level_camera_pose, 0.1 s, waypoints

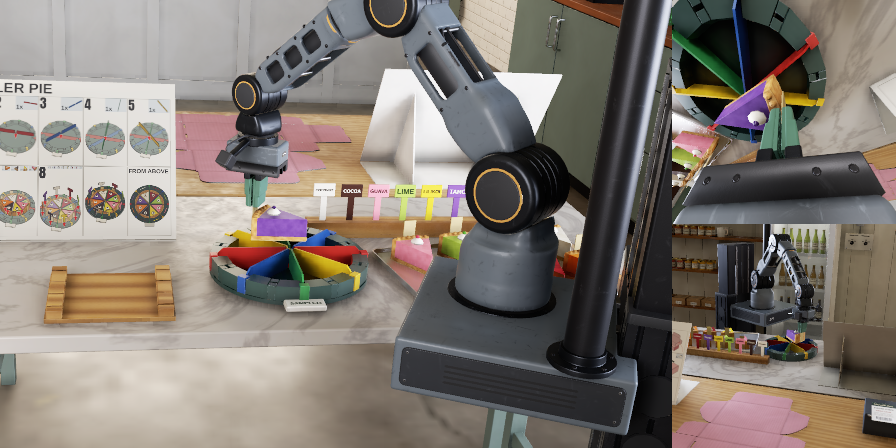R -96 589 1638, 1 100 0, -96 1 28, 1. Base. Camera 721, 3 36 93, 100 -8 0
R476647660501600500404501528001 B500500500

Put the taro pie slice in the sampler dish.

R470648660500600500402500522001
